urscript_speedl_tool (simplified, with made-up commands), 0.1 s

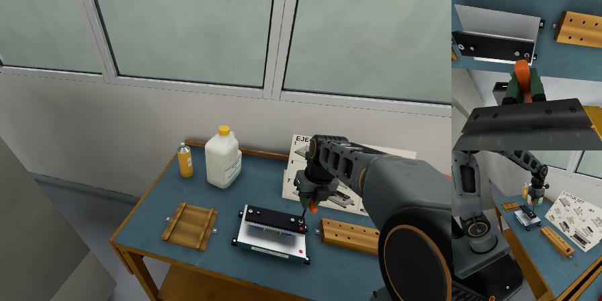R 243 468 382, 0 100 0, 100 0 5, 15. Base. Camera 687, 0 59 81, 100 0 0

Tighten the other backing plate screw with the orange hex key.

speedl(in_tool([0.000, 0.000, 0.000, 0.00, 0.00, 0.00]), a=5)
rq_move(255)
set_base([0.000, 0.000, 0.00])
